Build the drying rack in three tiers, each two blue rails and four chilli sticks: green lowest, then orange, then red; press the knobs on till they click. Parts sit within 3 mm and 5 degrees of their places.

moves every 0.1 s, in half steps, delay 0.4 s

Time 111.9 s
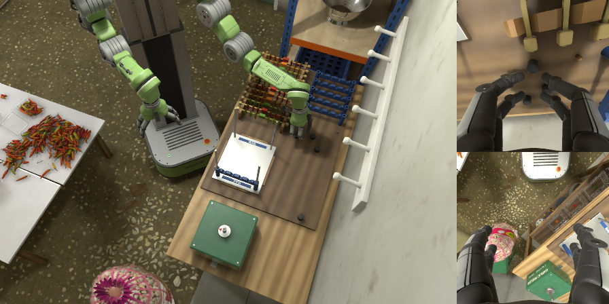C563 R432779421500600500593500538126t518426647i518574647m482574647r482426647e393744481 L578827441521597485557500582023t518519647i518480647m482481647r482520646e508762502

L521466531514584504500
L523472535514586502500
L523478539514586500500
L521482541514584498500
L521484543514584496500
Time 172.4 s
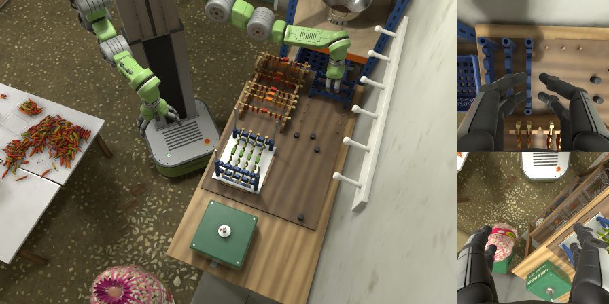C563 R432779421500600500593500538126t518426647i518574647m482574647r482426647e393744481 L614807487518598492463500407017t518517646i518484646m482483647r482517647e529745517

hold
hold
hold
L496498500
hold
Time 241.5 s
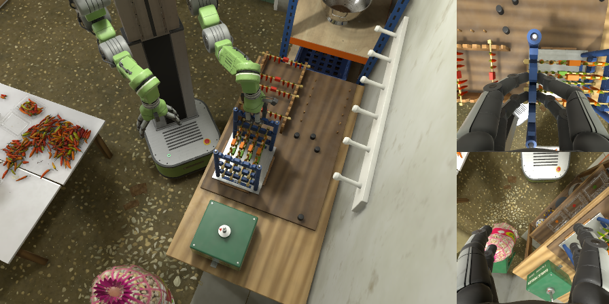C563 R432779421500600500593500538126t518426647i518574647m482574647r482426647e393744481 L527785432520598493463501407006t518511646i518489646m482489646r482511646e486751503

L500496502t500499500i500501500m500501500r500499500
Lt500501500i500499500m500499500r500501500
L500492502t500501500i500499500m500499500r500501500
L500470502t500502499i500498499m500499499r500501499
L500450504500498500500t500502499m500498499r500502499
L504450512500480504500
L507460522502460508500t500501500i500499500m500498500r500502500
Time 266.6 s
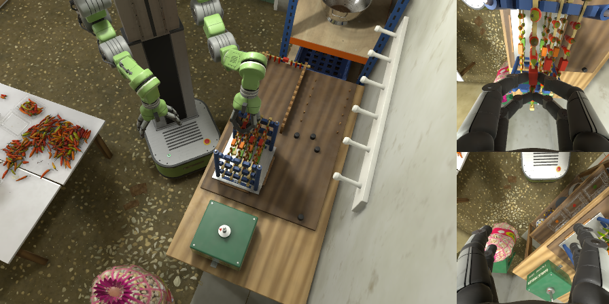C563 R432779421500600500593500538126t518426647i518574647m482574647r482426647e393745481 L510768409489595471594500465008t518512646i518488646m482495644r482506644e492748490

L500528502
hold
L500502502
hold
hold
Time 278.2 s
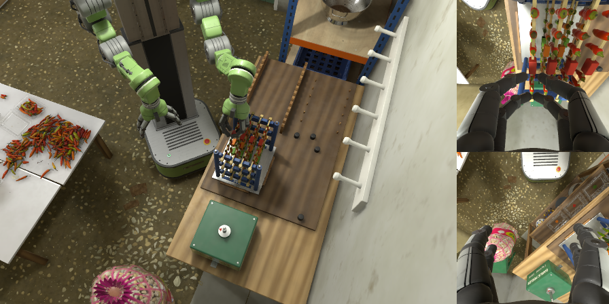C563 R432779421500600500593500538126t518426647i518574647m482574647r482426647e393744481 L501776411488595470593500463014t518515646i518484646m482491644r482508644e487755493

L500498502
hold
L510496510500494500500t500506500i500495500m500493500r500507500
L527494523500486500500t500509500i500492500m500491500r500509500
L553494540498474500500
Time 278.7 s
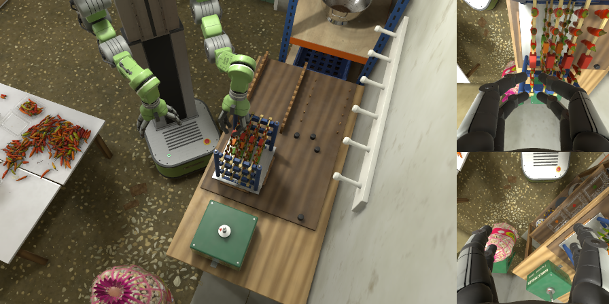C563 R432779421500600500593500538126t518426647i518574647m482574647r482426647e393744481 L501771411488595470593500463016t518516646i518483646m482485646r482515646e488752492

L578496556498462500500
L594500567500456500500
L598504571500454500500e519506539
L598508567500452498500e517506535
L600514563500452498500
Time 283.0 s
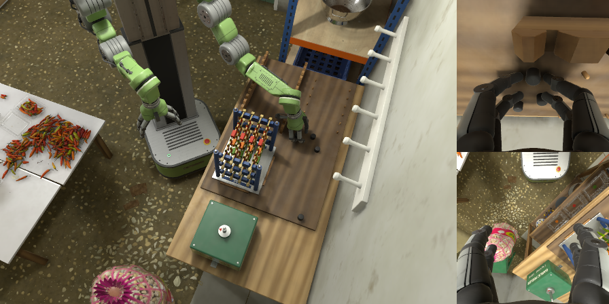C563 R432779421500600500593500538126t518426647i518574647m482574647r482426647e393744481 L578835441532594487538500593028t518522646i518478647m482478646r482522646e504767504

L498472502t500493498i500509497m500504499r500496499
L494444502500504500500i500510497
L482414505500514500500
L468394513500524500500
L451388519500528500500
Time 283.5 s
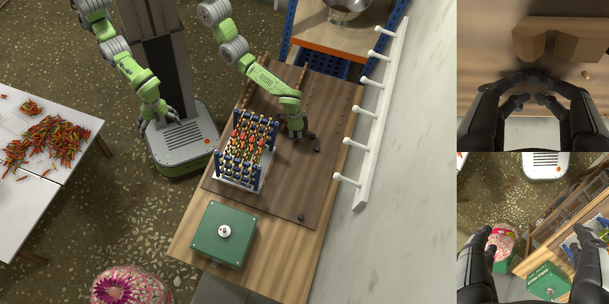C563 R432779421500600500593500538126t518426647i518574647m482574647r482426647e393744481 L578834441532594487538500593019t518518646i518483646m482489643r482511644e504767504

L437392522502530500500
L423400522502530500500
L417408520502530502500
L412412515502530502500
L406416509502530502500
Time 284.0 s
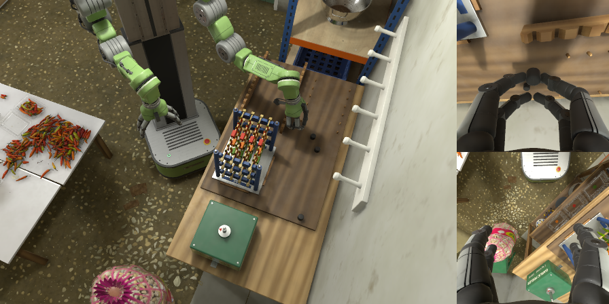C563 R432779421500600500593500538126t518426647i518574647m482574647r482426647e393744481 L571811443530594482551500586019t518518646i518483646m482491643r482509643e499768509

L400422501502530502500
L396428493502530502500
L390440483500532502500
L389452473500532502500
L389466467502530502500
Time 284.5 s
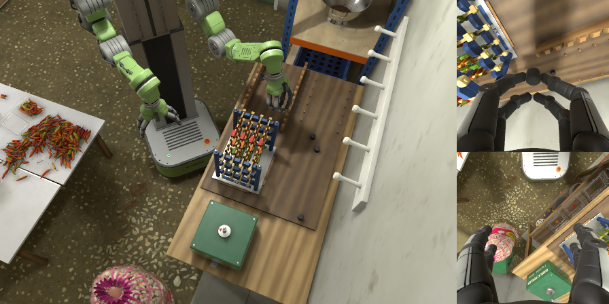C563 R432779421500600500593500538126t518426647i518574647m482574647r482426647e393744481 L549786448524594475573499568019t518518646i518483646m482491643r482509643e491767514

L391478463502528502500
L415492469500522502500
L443500480500516502500
L470502491
hold
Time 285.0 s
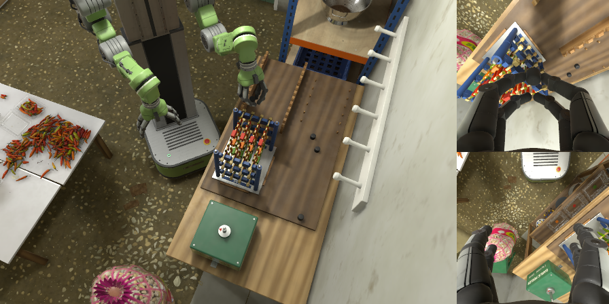C563 R432779421500600500593500538126t518426647i518574647m482574647r482426647e393744481 L519771443516594470589499545019t518518646i518483646m482491643r482509643e483761515

hold
hold
hold
hold
hold
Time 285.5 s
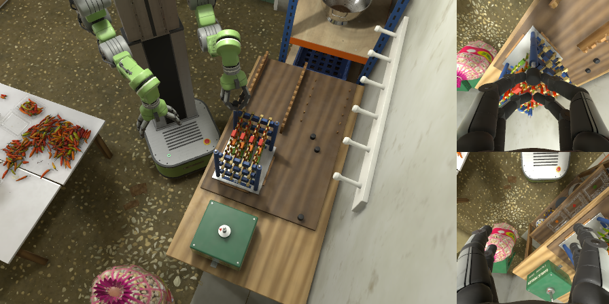C563 R432779421500600500593500538126t518426647i518574647m482574647r482426647e393744481 L506771437512594468594499534019t518518646i518483646m482491643r482509643e480761514

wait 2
L500512502
L500524502e498512508
L500522502e496508510
L500516502e498504510
L500514502e498504508
L500512502e498504508
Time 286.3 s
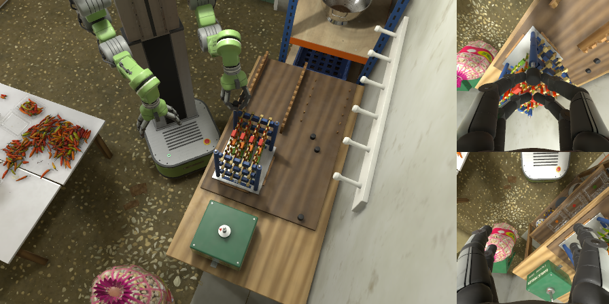C563 R432779421500600500593500538126t518426647i518574647m482574647r482426647e393744481 L506772438512594468594500534019t518518646i518483646m482491643r482509643e480762514

L500508502
L500502502
hold
hold
L500498502t500497499i500505498
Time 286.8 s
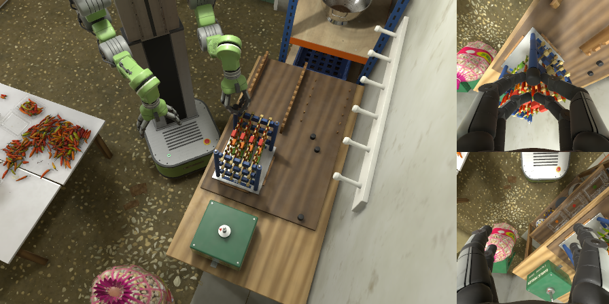C563 R432779421500600500593500538126t518426647i518574647m482574647r482426647e393744481 L506777437512594468594500534019t518518646i518483646m482491643r482509643e479763517

L500496502t500501500i500501500
Li500499500m500499500r500501500
L500494502t500502500i500499500m500498500r500502500
L498480502t500502500i500498500m500497500r500503500
L498470500t500503500i500498500m500496501r500504501
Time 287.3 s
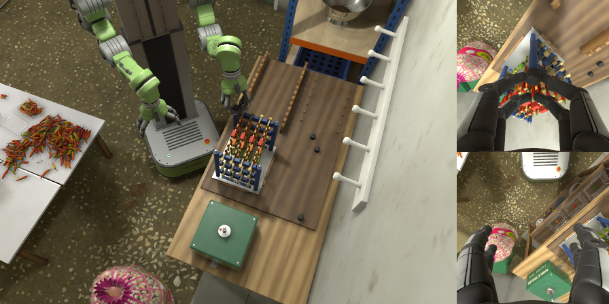C563 R432779421500600500593500538126t518426647i518574647m482574647r482426647e393744481 L506777437512594468594500534019t518518646i518483646m482491643r482509643e479763517

L498478500t500504500i500496500m500491502r500509502
L498492502t500503500m500490502r500510502
Lm500491502r500509502
Lm500494502r500506502
Lt500498500i500503500m500500501r500500501
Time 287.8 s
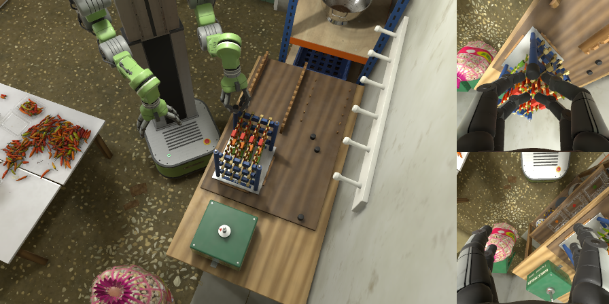C563 R432779421500600500593500538126t518426647i518574647m482574647r482426647e393744481 L506774437512594468594500534024t518521646i518480647m482489643r482511643e479761516

Lt500496500i500505500m500503501r500497501
Lt500496500i500505500r500496500
L498498502t500496500i500505500m500504500r500495500
Lt500496500i500505500m500505500r500495500
Lt500496500i500505500m500505500r500495500
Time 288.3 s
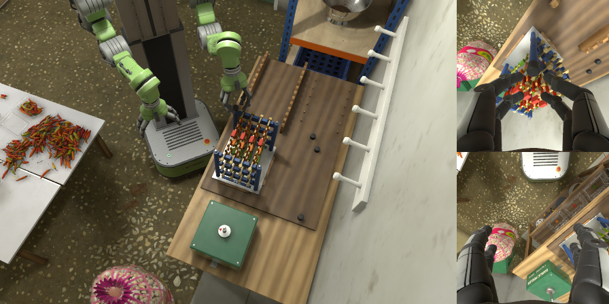C563 R432779421500600500593500538126t518426647i518574647m482574647r482426647e393744481 L506773437512594468594500534030t518524646i518477647m482478646r482522646e479760515

Lt500496500i500505500m500505500r500495500
Lt500496500i500505500m500505500r500495500
Lt500496500i500505500m500505500r500495500
Lt500496500i500505500m500505500r500495500
Lt500496500i500505500m500505500r500495500
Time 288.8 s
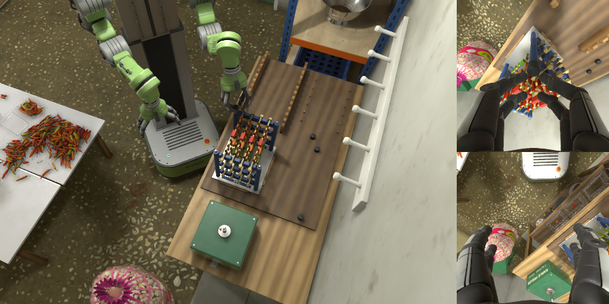C563 R432779421500600500593500538126t518426647i518574647m482574647r482426647e393744481 L506773437512594468594500534016t518517646i518485647m482484647r482515647e479760515

Lt500496500i500505500m500505500r500495500
Lt500496500i500504500m500505500r500496500
Lt500496501
L500500502t500499500i500502499m500502499r500497499
L500506502t500493497i500511495m500511495r500488495
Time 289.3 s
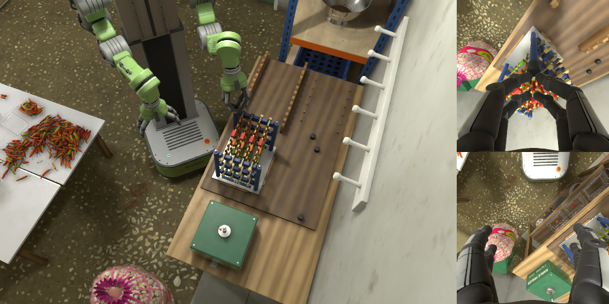C563 R432779421500600500593500538126t518426647i518574647m482574647r482426647e393744481 L506773437512594468594500534003t518511646i518492647m482491647r482508647e479760515

L500512502t500496498i500507497m500508497r500492497
L498516502t500492496i500511495m500513494r500488494
L498522502t500484492i500522488m500524487r500477487
L500526502t501477487i500531480m500533478r500467478
L500530502
L498530502m500532479
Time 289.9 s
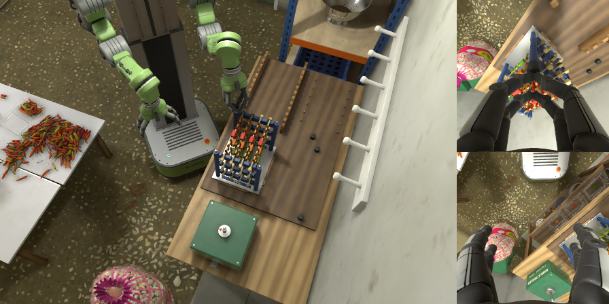C563 R432779421500600500593500538126t518426647i518574647m482574647r482426647e393744481 L506773437512594468594500534000t518507647i518495646m482494647r482506647e479761516

hold
hold
L498510502t501482490i500526484m500528482r500472482
L500490502t501496496i500508494m500510492r500490492
L516478504t501512500i500487500m500489499r500511499
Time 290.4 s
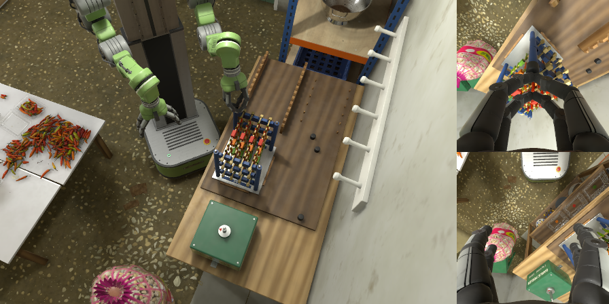C563 R432779421500600500593500538126t518426647i518574647m482574647r482426647e393744481 L506773437513594468594499534000t517506646i518497645m482495646r482505647e479761516

L536470507t500517501i500479501m500481500r500519500
L566474514498496500500t500515502i500480503m500482502
L595482519496490498500
L612500517496482498500
L616518513496472498500e532502493
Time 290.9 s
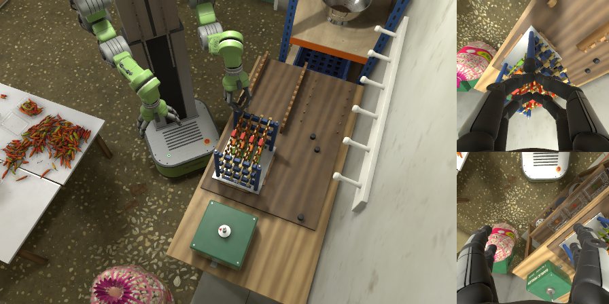C563 R432780420500600501593500538126t518426647i518574647m482574647r482426647e393745481 L509771437512594469594500534004t518512645i518492644m482491645r482509645e480759515

L612534511494468496500e528508499
L608548509494468494500
L602556507494468494500
L600560505494466494500
L596566503494466494500
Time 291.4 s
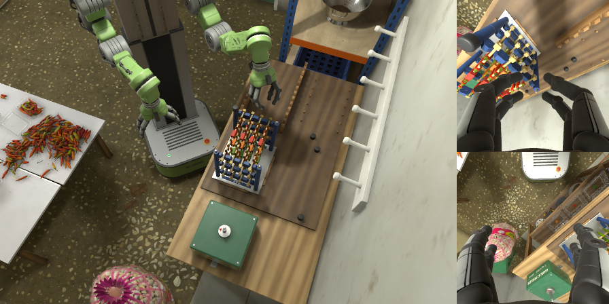C563 R432779421500600500593500538126t518426647i518574647m482574647r482426647e393744481 L536771441517593468587500549032t518524647i518476647m482476647r482524646e488757512

L596568501494468492500
L594572499494468492500
L590574497494468492500
L586580497496466492500
L580584494496468492500
